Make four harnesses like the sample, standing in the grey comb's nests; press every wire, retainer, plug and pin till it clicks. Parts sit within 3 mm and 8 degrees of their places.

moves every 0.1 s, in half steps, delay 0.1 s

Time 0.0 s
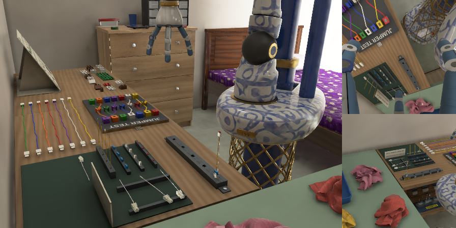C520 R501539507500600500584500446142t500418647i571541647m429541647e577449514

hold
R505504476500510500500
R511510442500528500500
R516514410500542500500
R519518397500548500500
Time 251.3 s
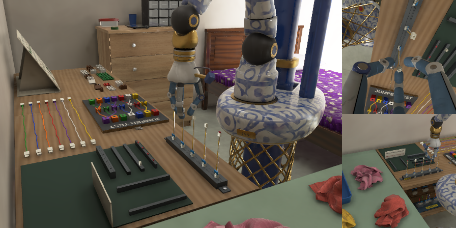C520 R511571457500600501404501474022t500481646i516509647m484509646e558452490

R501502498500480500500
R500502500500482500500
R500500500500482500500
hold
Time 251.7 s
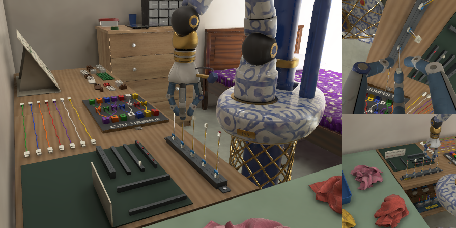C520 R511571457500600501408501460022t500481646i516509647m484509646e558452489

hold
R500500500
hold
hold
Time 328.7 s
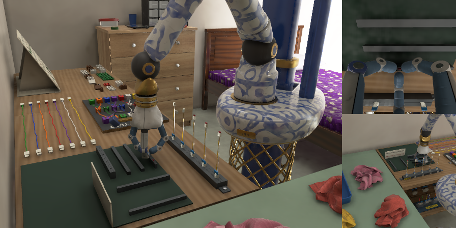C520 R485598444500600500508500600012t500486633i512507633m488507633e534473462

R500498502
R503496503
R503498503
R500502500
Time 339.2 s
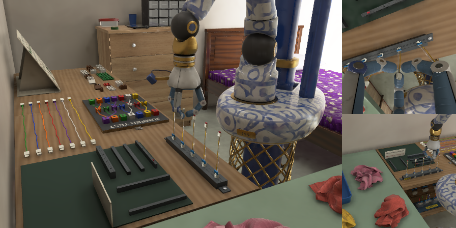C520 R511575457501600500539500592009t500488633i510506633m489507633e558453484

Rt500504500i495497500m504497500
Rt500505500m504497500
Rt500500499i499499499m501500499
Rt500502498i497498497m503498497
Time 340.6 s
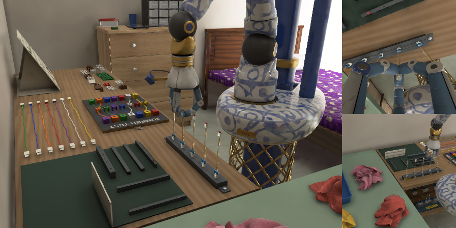C520 R510575457503600499539500592000t500493632i506503632m493504632e557453484

R496500501499500494500
R494500501
R494500501499500496500t500502499i495500497m505497496
R495500503499500496500
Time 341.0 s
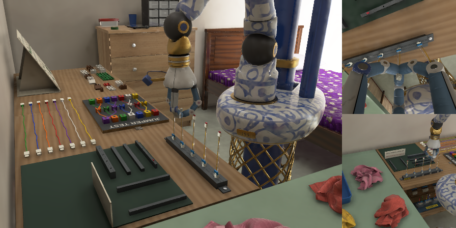C520 R509575457506600499539499592000t500493632i506503632m493504632e556454483

R495502503497500497500
R495500503497500497500
R495500503497500497500
R495500503
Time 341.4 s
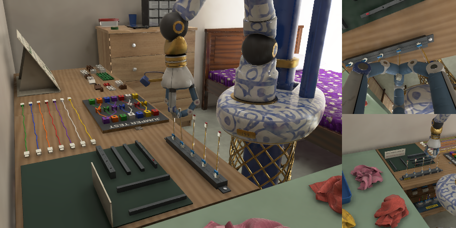C520 R509575457509600497539499592000t500493632i506503632m493504632e554454483

R495500503497500497500
R495500503
R493500504499500496500t500502500i496498497
R495500503500500498500
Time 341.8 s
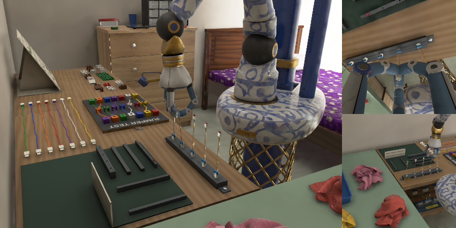C520 R508575458511599495539500592000t500493632i506503632m492504632e553455483

hold
Rt500503499
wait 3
R497496503
R495494503
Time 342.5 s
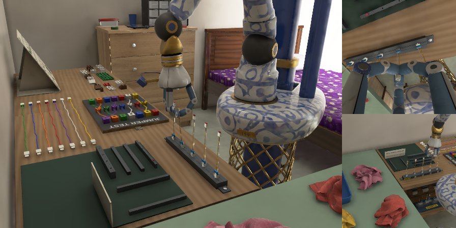C520 R507575458512599495539500592000t500493632i505503632m492504633e552455482

hold
Rt500503498
R496496501
R496496501t500502498
hold
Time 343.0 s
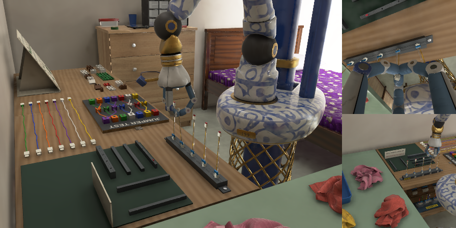C520 R507575458512599495539500592000t500493632i505503633m491504633e552455483

Rt500503498i495497496m508496494
R494494501t500505497i494496495m510495493
R494492501i493496494m510495492
R494492501
R492492502i493495494m510495493
hold
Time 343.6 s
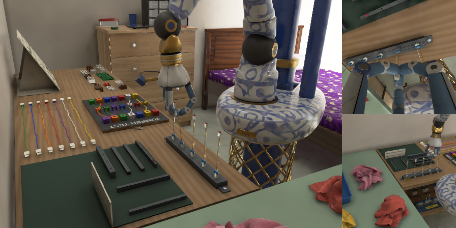C520 R507575459512599495539500592000t500493632i505504633m491504634e552455483

R494492501
hold
hold
R494490501
hold
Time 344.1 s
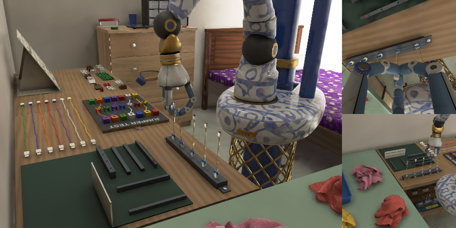C520 R507574459512599495539500592000t500493633i505504633m490504635e552455483

R494488501
R494488501t500505496
Rt500505497
hold
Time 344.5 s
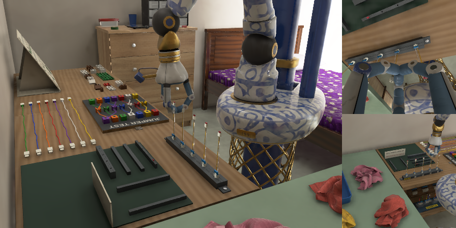C520 R505572459512599495539500592000t500494632i505504632m493504633e553454484

hold
hold
hold
hold
R500490502t500504498i495496496m506497495
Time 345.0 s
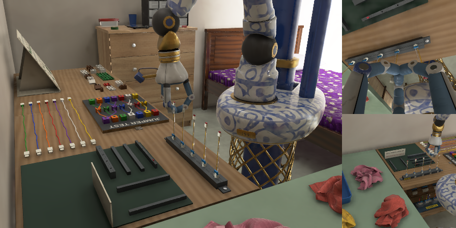C520 R506573459512599495539500592000t500494632i505504632m493504633e553454484

R499478504t500501499i498498498m503498497
R501468504500498500500t500498500i501500499m501500498
R504466499500494502500t500493501i505503500m497502499
R509478496501488506500t500491500i508504500m494503499
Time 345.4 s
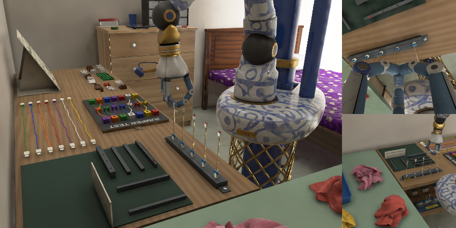C520 R506568460511599495538500593000t500492632i506505632m492504633e555453486

R513492493502482508500m495503500
R515500492502478508500t500496500
R515500492504478507500
R513500493502478508500t500500501
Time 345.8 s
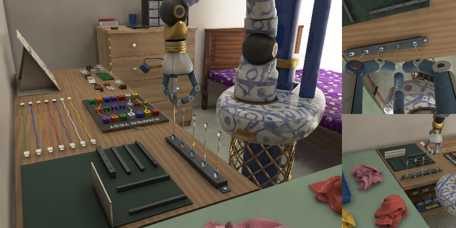C520 R508566458506600498525501597015t500484632i513508633m487507633e559452489

R513500493502480508500t500501500i500499500
R513502495502482508500
R513504493501484506500
R507504496501490504500
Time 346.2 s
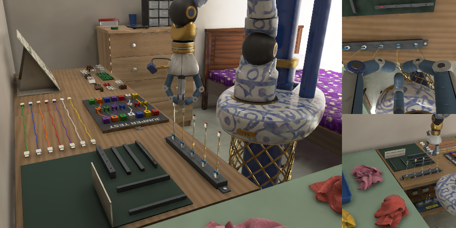C520 R511566457501600500511500599015t500485633i514508633m487507633e561451491

hold
hold
hold
R500510500
R500522500
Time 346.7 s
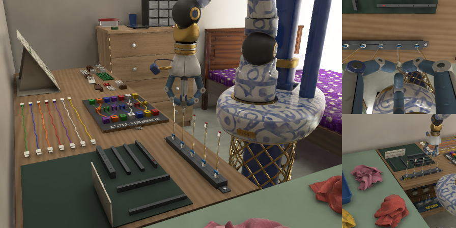C520 R511567457500600500508500600015t500485633i513507633m487507633e562451491

R500526500
R500526500
R500526500
R500524500
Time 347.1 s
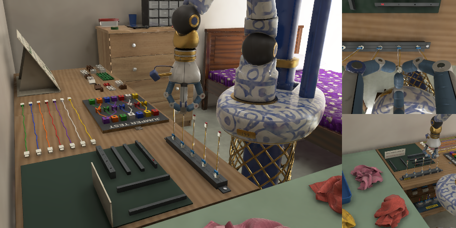C520 R511572457500600500508500600015t500485633i513507633m487507633e560452487

R500514500
hold
hold
Rt500503500i497499500m503499500
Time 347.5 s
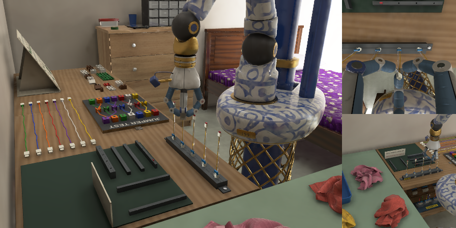C520 R511575457500600500508500600015t500485633i513507633m487507633e558453485

Rt500505500i496498500m505498500
Ri496498500
Rt500505500i496497500m504497500
Rt500505500i496497500m504497500
Ri496498500m504497500
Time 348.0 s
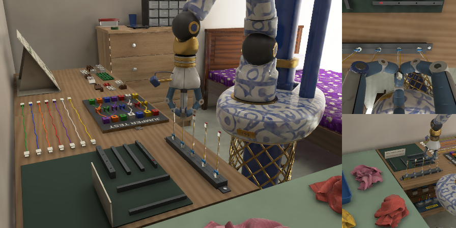C520 R511575457500600500508500600005t500490633i509505633m491505633e558453485

Rt500504500i495498500m504498500
Rt500502498i496498497m504498497
Rt500505496i492495493m507496493
Rt500507493i490494489m511494489
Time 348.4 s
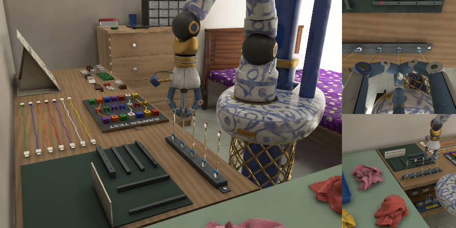C520 R511575457500600500508500600000t500493633i507504633m493503634e558453485

Rt500506495i490495491m511495491
Rt500507495i489495491m512495491
Ri489495492
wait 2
R498500500501500498500t500510493i485493488m515492487
R496500499i484492487m516492487
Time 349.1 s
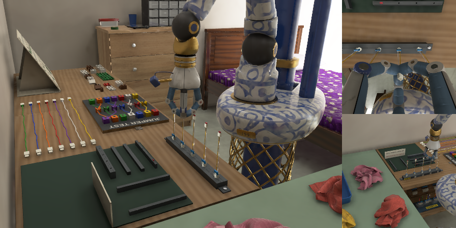C520 R511575457500600500508500600000t500494632i507503632m494503632e558453485

R493500497501500496500t500511492m516492486
R495500497501500496500i484492486
R495500497501500496500
R493500497501500498500
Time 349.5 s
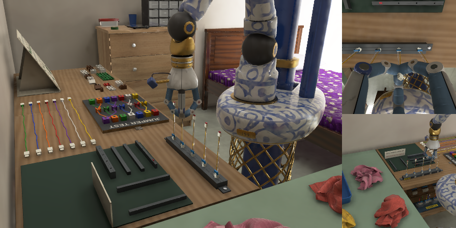C520 R510575456503600501508498600000t500494632i506503632m493503633e557453484

R493500497503500497500
R495500497503500495500
R495500497
R495500497501500498500
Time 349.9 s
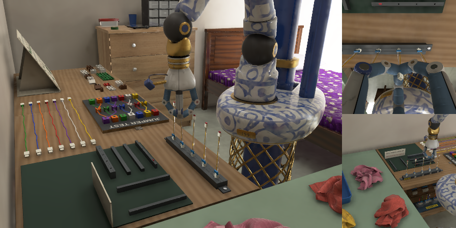C520 R509575456506600503508496600000t500495632i506503632m493503633e555454482

R495498497
R493496497500500498500
hold
R495496497
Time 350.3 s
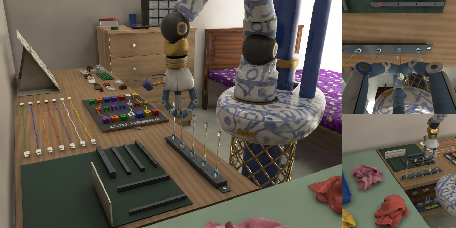C520 R509575456508600504508495600000t500495632i506503633m493503633e554455481

hold
hold
R494494501498500500500
R493492504496500499500
R491492504493500497500
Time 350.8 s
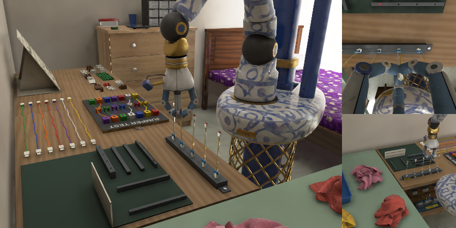C520 R508575456508600504508496600000t500495632i506503633m493503633e554455481

R491492504493500497500
R491492504493500497500
R489492505494500499500
R490492502t500510492m517491484
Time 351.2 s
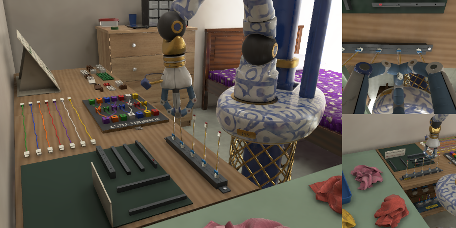C520 R508575457510599500508500600000t500495632i506503633m493503633e553455482

R492492500498500500500
hold
hold
R494490499
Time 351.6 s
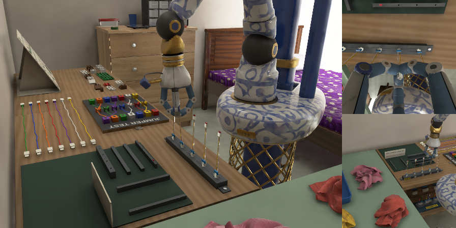C520 R508575457511599498508501600000t500495632i506503633m493503633e553455483

R492488500
R492488500
R492486500
Rt500510491m518491483
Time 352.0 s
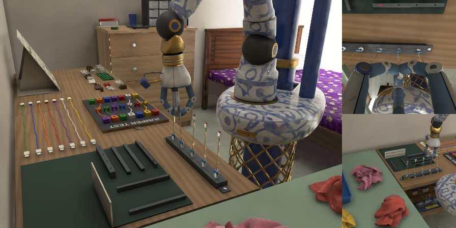C520 R508574457511599498508501600000t500495633i506503633m493503634e553455483

Rm517491484
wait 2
R492486500t500512489i483490483m520490482
R492484500i483490482m520489481
R492482500t500513488m520489480
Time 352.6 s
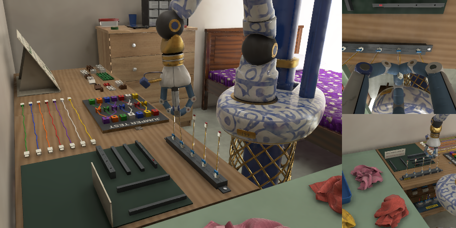C520 R507574457511599498508501600000t500495633i505503633m493503634e553455483

R492482500
hold
hold
R492480500t500514486i480489478m523488477
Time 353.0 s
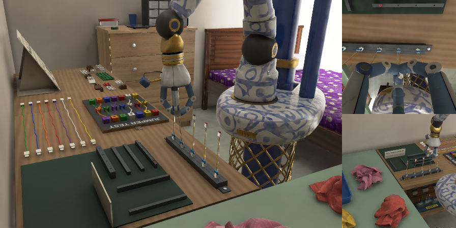C520 R507574457511599498508501600000t500495633i505503633m492503634e553454483

Rm523488476
R497484503t500515486i480489478
R499496502
R499498502
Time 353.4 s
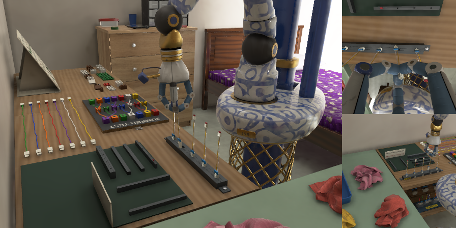C520 R506571457510599498508501600000t500495633i506503633m492502633e554454484

hold
hold
R502498500t500513488i481490481m521490480
R504498499502500501500t500511490i484491484m518492484
R506500499505500503500t500509492i487493487m516493487
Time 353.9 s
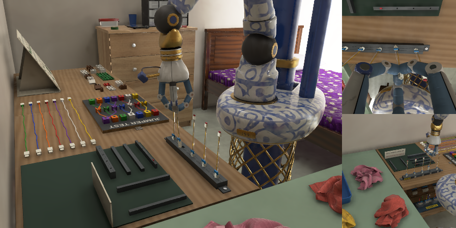C520 R506571458510599498508502600000t500495633i506503633m492502633e554454485

R506500499505500505500t500508493i489494489m514494489
R506500499505500503500t500507494i490495490m513495490
R506498499505500503500t500506495i491495492m512495492
R505500497505500503500t500505495m511496492
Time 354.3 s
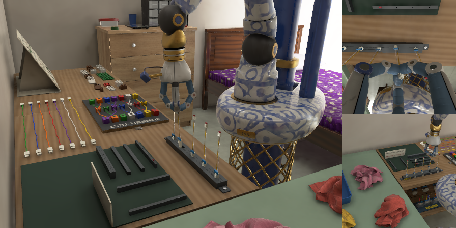C520 R507571457508600501508498600000t500495632i506503633m492503633e555453484

R506500499505500503500i492496493m511496493
R506500499505500503500t500505496m510496493
R506498499505500503500
R506498499505500503500t500505496i493497494
